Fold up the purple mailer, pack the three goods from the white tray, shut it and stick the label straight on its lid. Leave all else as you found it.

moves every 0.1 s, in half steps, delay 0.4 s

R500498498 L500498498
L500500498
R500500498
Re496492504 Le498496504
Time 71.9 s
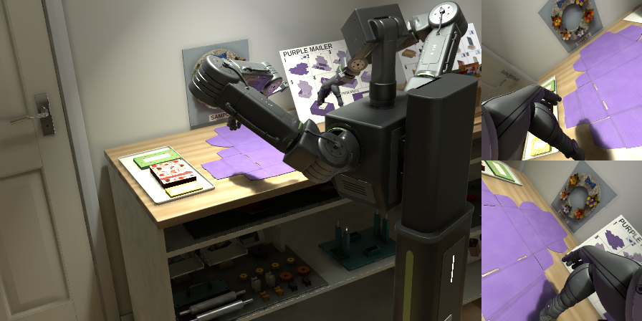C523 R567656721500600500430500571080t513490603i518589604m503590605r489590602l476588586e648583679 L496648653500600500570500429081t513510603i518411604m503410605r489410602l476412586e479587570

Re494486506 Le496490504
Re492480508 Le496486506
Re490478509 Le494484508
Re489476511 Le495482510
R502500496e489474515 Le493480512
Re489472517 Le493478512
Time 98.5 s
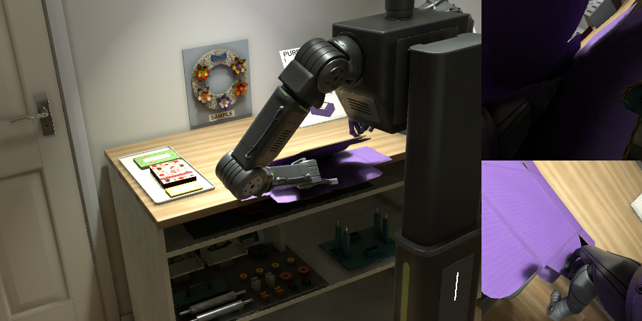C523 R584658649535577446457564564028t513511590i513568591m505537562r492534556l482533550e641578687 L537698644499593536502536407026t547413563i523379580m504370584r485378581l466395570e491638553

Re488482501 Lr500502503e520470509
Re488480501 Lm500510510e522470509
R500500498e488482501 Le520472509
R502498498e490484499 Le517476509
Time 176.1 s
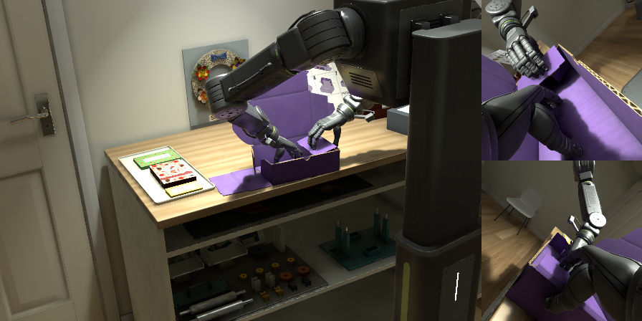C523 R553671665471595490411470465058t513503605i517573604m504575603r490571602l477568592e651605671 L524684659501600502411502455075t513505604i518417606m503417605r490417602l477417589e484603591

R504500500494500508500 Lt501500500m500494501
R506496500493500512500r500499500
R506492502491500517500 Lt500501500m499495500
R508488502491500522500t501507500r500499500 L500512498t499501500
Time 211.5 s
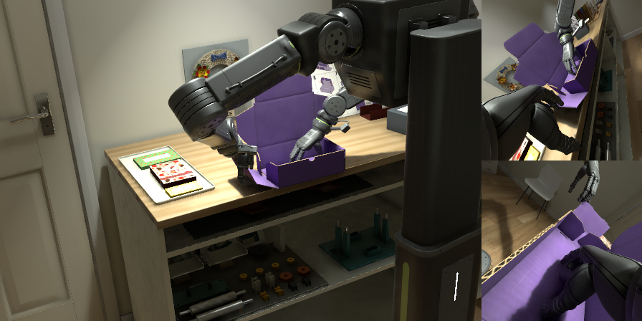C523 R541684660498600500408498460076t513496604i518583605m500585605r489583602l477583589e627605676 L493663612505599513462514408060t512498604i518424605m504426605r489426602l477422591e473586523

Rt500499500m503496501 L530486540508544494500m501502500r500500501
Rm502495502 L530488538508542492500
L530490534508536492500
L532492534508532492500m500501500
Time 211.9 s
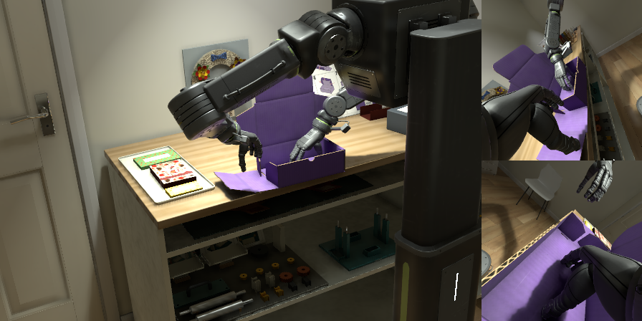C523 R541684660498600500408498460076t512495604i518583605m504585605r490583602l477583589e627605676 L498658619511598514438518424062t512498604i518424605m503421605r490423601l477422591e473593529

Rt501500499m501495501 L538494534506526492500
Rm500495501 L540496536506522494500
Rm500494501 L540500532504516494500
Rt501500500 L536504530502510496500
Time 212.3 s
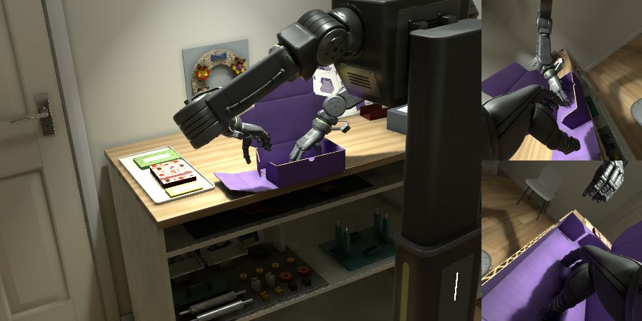C523 R541684660498600500409498460076t512495605i518583605m505585605r490583602l477583589e627605676 L503656625519597514422524442061t512498604i518424605m504423605r490423603l477422591e474601538

Rm499494502 L531510526502506496500
L529514524502504498500
Rt501501501m499494502 L527518523
Rm499493502 L525520523
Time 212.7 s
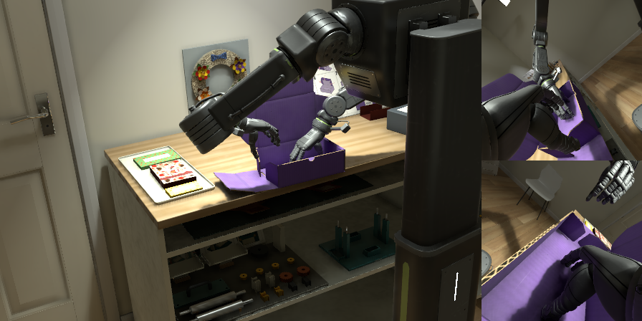C523 R541684660498600500409498459076t512495604i518583605m505585605r490583602l477583589e627605676 L510656631525596514417529453061t512498604i518424605m503424605r490423603l477422591e476606545

L521522521
L519526517
Rt502501500m500493501 L517530515
L515532515
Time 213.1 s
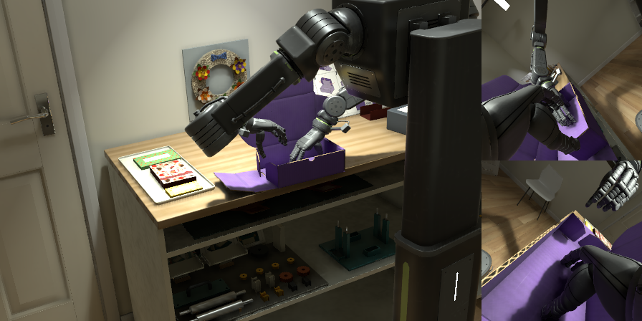C523 R541684660498600500409498459076t512495604i518583605m504585605r490583602l477583589e627605676 L515658636527595515416531455061t512498604i518424605m503424605r490423603l477422591e478610550

Rm500492501 L511534513500500502500
L509534512
L506534508498500502500
Rt502501501m499492502 L506532506498500502500
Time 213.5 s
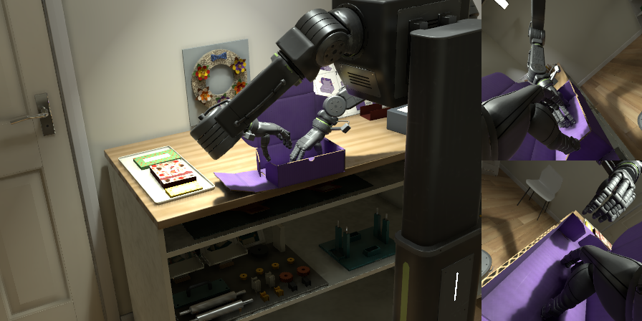C523 R541684660498600500409498459076t512495604i518583605m504584605r490583602l477583589e627605676 L518663639527595514416531455061t512498604i518424605m503424605r490423603l477422591e481613553

L504530504498500504500
Rt502502501 L502528504
L502528504
Rm499492501 L502524504498500502500
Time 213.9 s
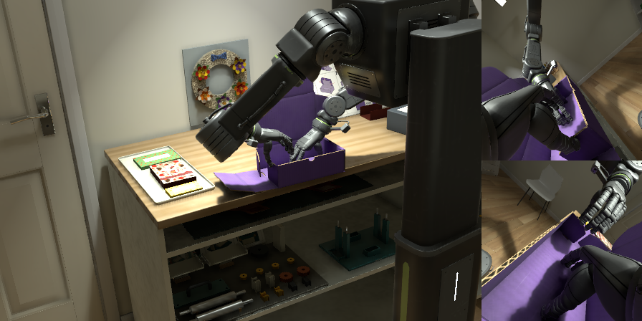C523 R541684660498600500409498459076t512495604i518583605m504584605r490583602l477583589e627605676 L519669641526595514416530455061t512498604i518424605m503424605r490423603l477422591e483616556

hold
Rm499491501
hold
hold
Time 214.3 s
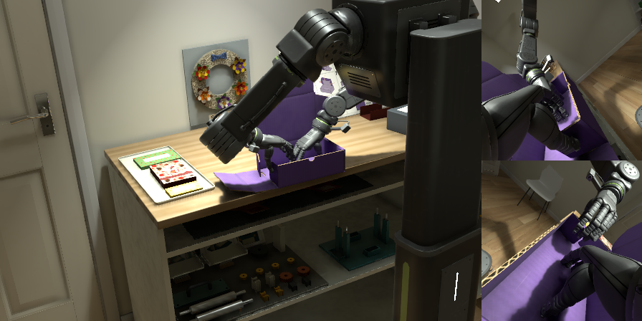C523 R541684660498600500409498459076t513495605i518583605m504584605r490583602l477583589e627605676 L519674641525596513415528455061t512498604i518424605m503424605r490423603l477422591e485617557

Rt501502500 L492476500497510510500t500504500i500495500m500496500r500496500l500496498
L478454501493518518500t500510500i500493501m500490500r500490500l500493497
L452444501487510527500t500514498i500486498m500485499r500488499l500491495
L428448498484492531500t500517494i500484494m500483495r500485496l499484490
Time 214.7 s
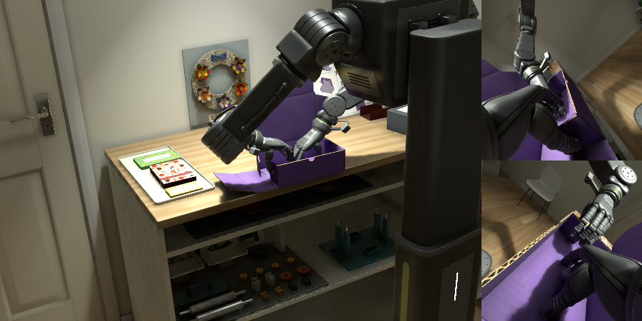C523 R541684660498600500409498459076t513495605i518583605m503584605r490583602l477583589e627605676 L519675641524596513415528455061t512498604i518424605m503424605r490423603l477422591e485618558

L400462493480474535500t500516492i500483491m500483492r500485493l499483488
Rm499490502 L385476492480464535500t499517490i500481488m500485491r500482489l498483486
L388492496480462531500t499514489i500484488m500486490
Rt502502500 L404508501481466527500t501509492r500492494
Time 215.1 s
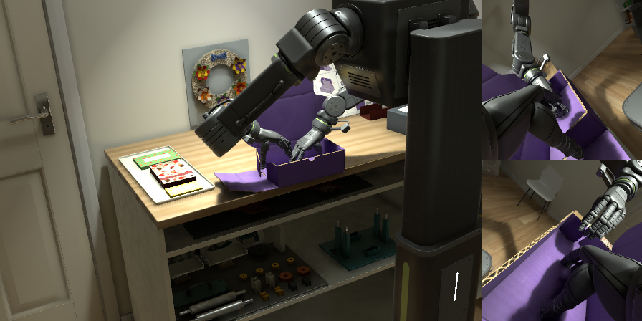C523 R541684660498600500409498459076t512495604i518583605m503584605r490583602l477583589e627605676 L512667641512599506410513458081t512511603i518410604m503409604r490410602l477414587e480612560

L430540506485476521500t501504495i500495493r500494495l499496495
L456568510491488515500i500498497m500498498l499497496
Rm500491501 L489572513496504508500
L515560515498518504500
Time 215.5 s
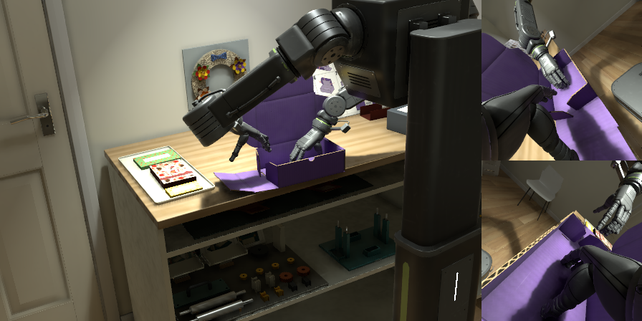C523 R541684660498600500409498459075t513496604i518583605m503584605r490583602l477583589e627605676 L492665640493600494421491440081t512530591i517392593m503391593r490393591l475397573e475605559

Rt500500501m501491501 L539550520500526502500i494508507
Rm502491501 L555540523498526502500i493515514
L565530521498512502500i491521519
Rt499500500m502491501 L571522516496492504500i491524521e515516515
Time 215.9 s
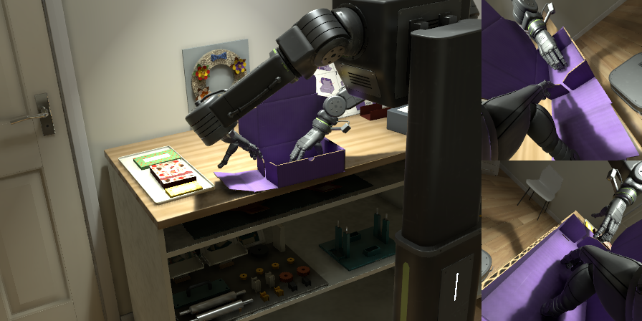C523 R542684659498600500409498459074t514496604i518583605m501583605r490583602l477583589e627605676 L488674641489599492422487439081t513531589i525378578m503390591r490389588l474396571e477608563

L575518516496468506500i493521516l500499498
Rt498500499m501492501 L575506518496450504500i499500500
Rt497500499m501493501 L563504517498442502500i502493495l499498498
L545504516500444500500
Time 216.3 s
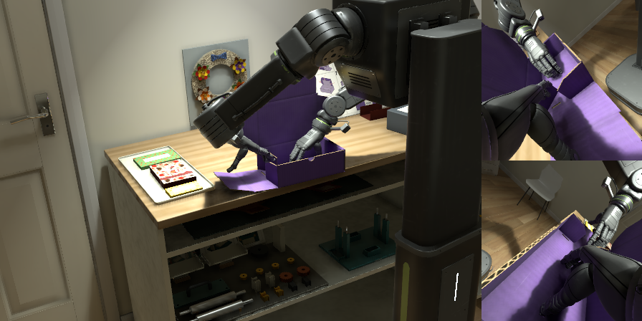C523 R541684660498600500409498459074t515496605i518583605m503582605r490583602l477583589e627605676 L497679645490599494416488446081t513531589i517392591m503389591r490389588l475396572e481612567

Rt497500500 L522504507i502496497l499497496
Rt497500500 L500504500500490500500
L467500488500528500500l499497496
L437498479500556500500l498497495
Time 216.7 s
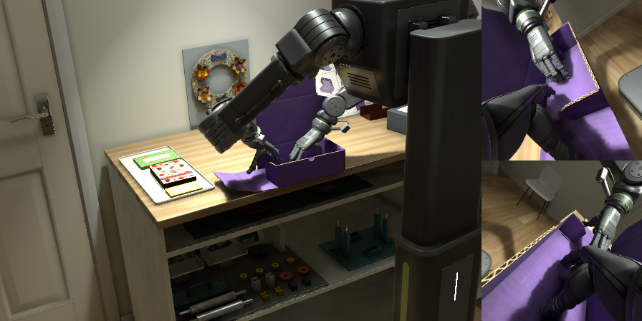C523 R541684660498600500409498459075t514496604i518583605m503583605r490583602l477583589e627605676 L508681647491599489436486424081t513531589i517392591m503389591r490389588l475397572e483615566

Rt497500500 L406496471502562496500l498497495
Rm501493502 L390494466506550492500l498497495
L385494448513520483500l498497495
L392494428521492475500l500499498
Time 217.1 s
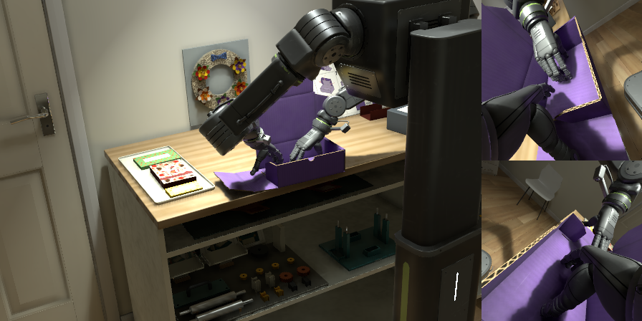C523 R541684660498600500409498460075t513495604i518583605m503583605r490583602l477583589e627605676 L504681646490599490431486429081t513531589i518390589m503389591r490389588l474395570e482614565

L407498399526468469500l501500500
Rt499500500 L425502378528456468500l501501501
L441506365530450470500
L449510363531448472500
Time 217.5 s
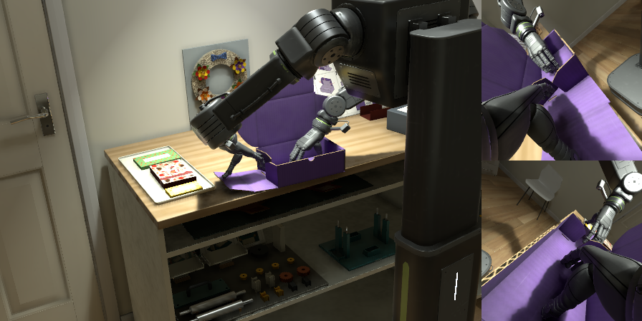C523 R541684660498600500409498459075t512495604i518583605m504583605r490583602l477583589e627605676 L486680638497600498418497442081t513531589i518390589m503389591r490389588l473394568e478610560

L447524367531452474500
L443540375531458478500
Rt500501500 L455556406527470483500e545536472
L475564445521480489500
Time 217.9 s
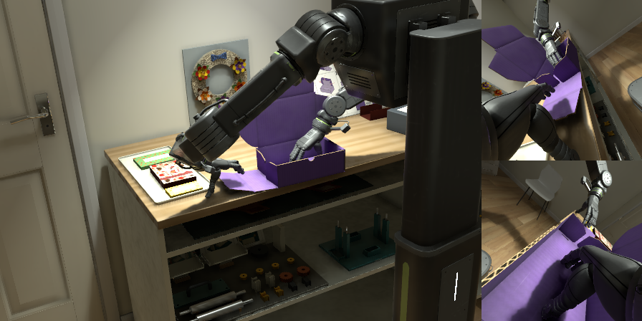C523 R541684660498600500409498459075t511495604i518583605m503583605r490583602l477583589e627605676 L475681618514597518438523425081t513531589i518390589m503389591r490389587l475396572e479607536

Rt501500500 L497560488514490493500
Rm502494501 L513552519508496496500
L522532535
L524516543
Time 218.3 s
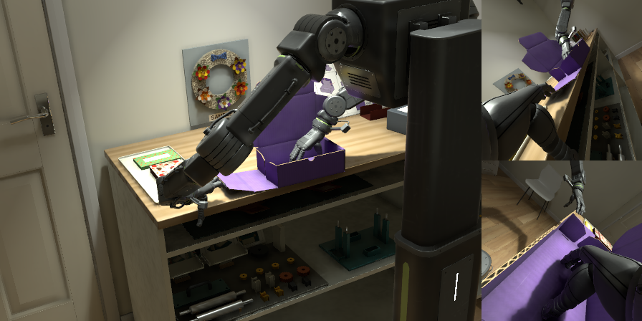C523 R541684660498600500409498459075t511495604i518583605m503583605r490583602l477583589e627605676 L467689601519591537457542420081t513531589i518390589m503389591r490389587l475397572e486612528

L526504545
L526500545
Rt500501501 L520498533
hold
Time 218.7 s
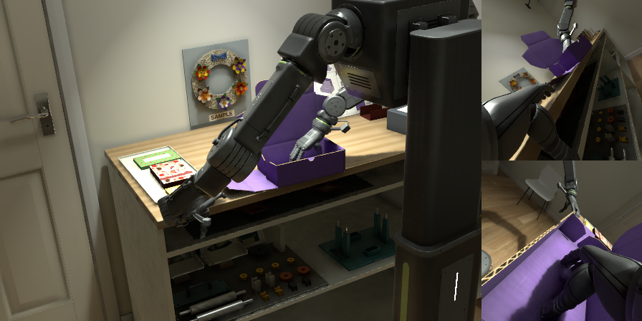C523 R541684660498600500409498459075t512495604i518583605m504583605r490583602l477583589e627605676 L469695605521589541460546421081t513531589i518390589m503389591r490389587l475397572e490618534

Rm501495502 L504498506
Rt501501500
hold
Rm500495502
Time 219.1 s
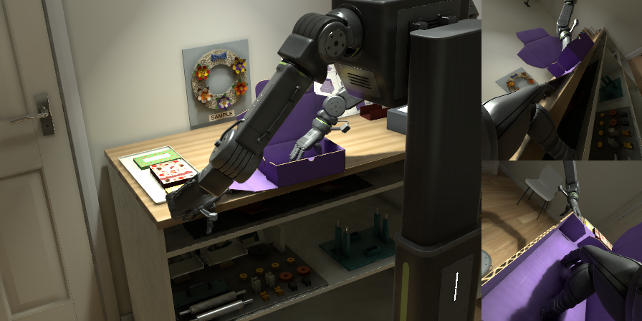C523 R541684660498600500409498459075t512495605i518583605m504583605r490583602l477583589e627605676 L472696611521589540460545421081t513531589i518390589m503389591r490389587l475397572e490620536

hold
L502496502t500498503i500503503m500503503r500503503l501503504
Rt501500499 L504480506498502502500t500492507i500508507m500508507r500509507l502508508
Rm501495501 L509462512496504502500t500489509i500511509m500512509r500512509l501511510
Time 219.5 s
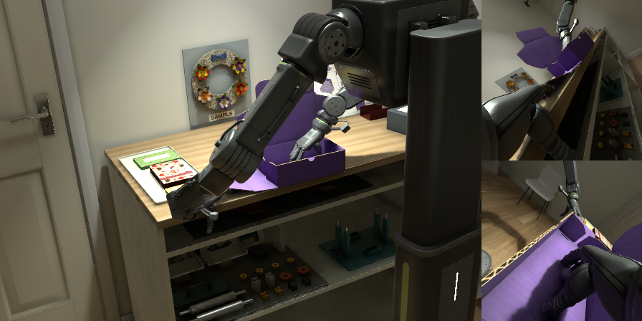C523 R541684660498600500409498459075t513496605i518583605m504583605r490583602l477583589e627605676 L473696612521589541460545421081t513531589i518390589m503389591r490389587l475397572e490620536

L511448515494504504500t500490507i500512509m500513509r500513509l501511509
L515440515492504504500i500513508m500513508r500512508l500510507e470456470
L517436515490504505500t500496502i500514507m500512505r500512506l500510506e464448472
Rt500500501 L521434515488506505500t500496503i500514505m500512503r500513503l500508505
L523432515486508507500t500494503i500512502m500512501r500512501
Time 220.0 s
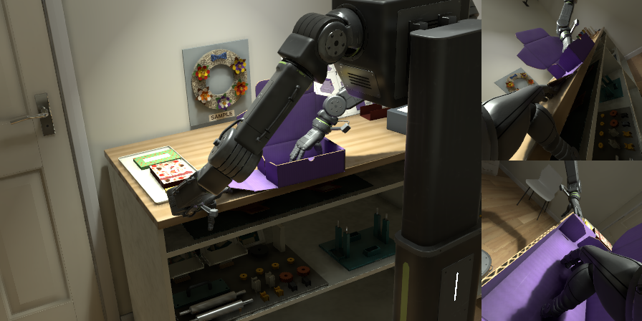C523 R541684660498600500409498459075t513496604i518583605m503583605r490583602l477583589e627605676 L473692613520590539458544420081t513523596i518399597m503399598r490398595l476406581e488617533

L527432517486510509500t500493504m500511501r500512500l500503502
L529432520486512509500t500490503i500504500m500505500r500505500l500503501
L531436522488514507500t500487502i500504500m500504500r500504500l500504502
L535440526488516507500t500488502
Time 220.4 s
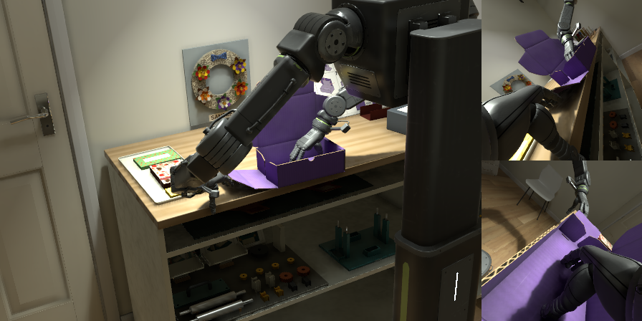C523 R541684660498600500409498459075t513495604i518583605m503583605r490583602l477583589e627605676 L476681615518593533455537419081t513517601i518415605m503415605r490414602l476416588e482608529

Rt499500500 L538444528488520507500t500496501i500502500
Rm501496502 L540448530490524507500t500484501i500509500m500506499
L540452532492526506500t501468498i500517499m500510499
L542460534496528504500t502457493i499521497m500512498
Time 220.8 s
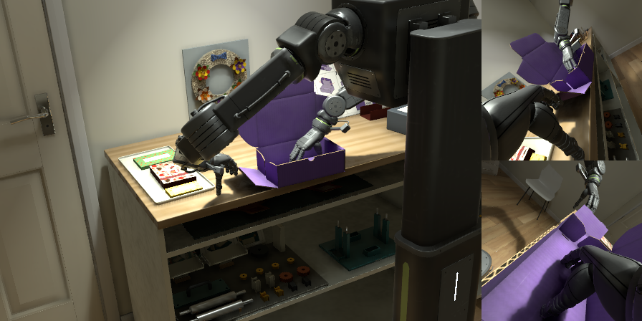C523 R541684660498600500409498459075t513495605i518583605m503583605r490583602l477583589e627605676 L480670618515596524447528420068t513504605i518424606m503423605r490422602l477420590e476599529

L542466534498530502500t500510498i500491500m501494501
L542474534500534498500m501488501
L542478536502534496500m501485501
L542484536504534496500m500490500
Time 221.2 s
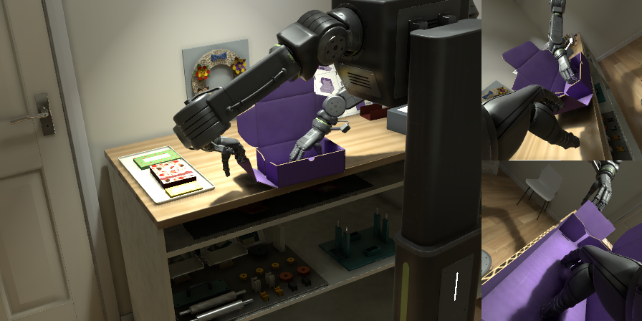C523 R541684660498600500409498459075t513495605i518583605m503583605r490583602l477583589e627605676 L486662623514598516436522426033t513480606i518437605m503432604r490423602l477422591e473597534

L540488534504534496500m500493500
L540490532504530494500
L542492530504528494500m500498500
Rt499500499m500496501 L544496528504522494500m499500500e506516546
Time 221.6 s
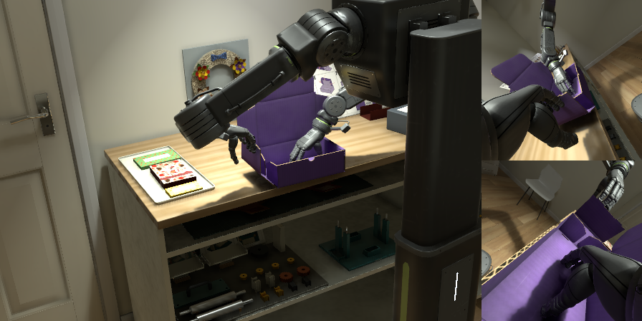C523 R541684660498600500409498459075t513496605i518583605m503583605r490583602l477583589e627605676 L493657629518597513423522440059t513495605i518425606m504423605r490423602l477422591e474601542

L546498528504518494500
L543502526504512494500m499501500
Rm501496501 L541506522504508494500m500501500
L537510520502504496500m500502499
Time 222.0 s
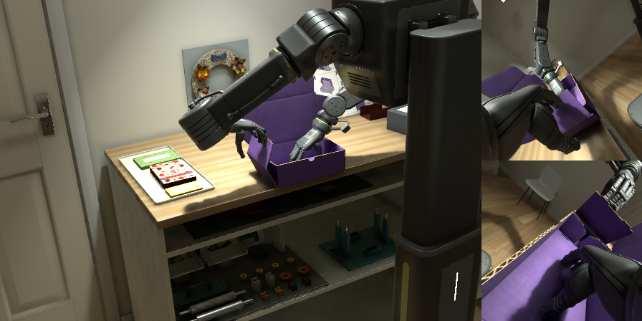C523 R541684660498600500409498459075t513496605i518583605m503583605r490583602l477583589e627605676 L500656634523597512414526456063t513497604i518424606m504419605r490423602l477422591e475605550

L533514518
Rt500500501 L531518516m500501500
Rm501496502 L527522515i500499500
L523528513m500501501
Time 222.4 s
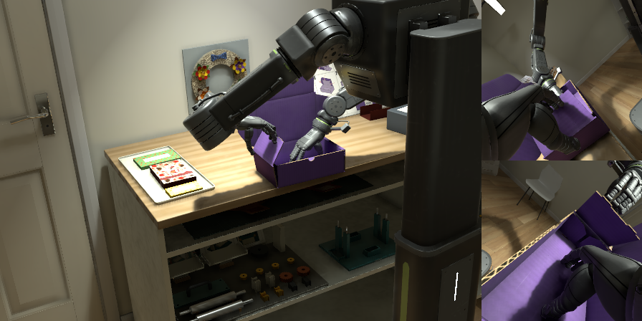C523 R541684660498600500409498459075t512495604i518583605m503584605r490583602l477583589e627605676 L507656638528595512412530463062t513498604i518424606m503422605r490423602l477422591e477608556

L521530513
L519534511
L515536511500500502500
L513536509
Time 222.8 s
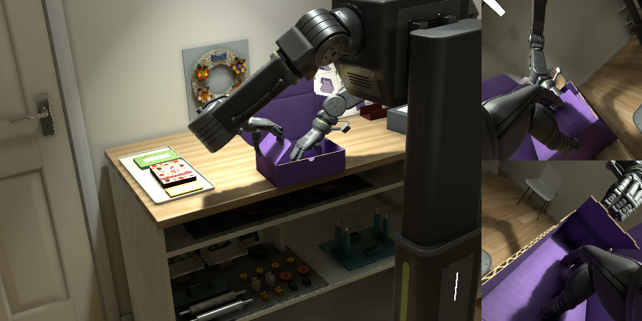C523 R541684660498600500409499459075t512495605i518583605m503583605r490583602l477583589e627605676 L512660641529595512412531463061t513498604i518425606m503423605r490423602l477422591e479611559

L508534508498500504500
L506532506
Rt500499499 L504530504498500504500
L502528504
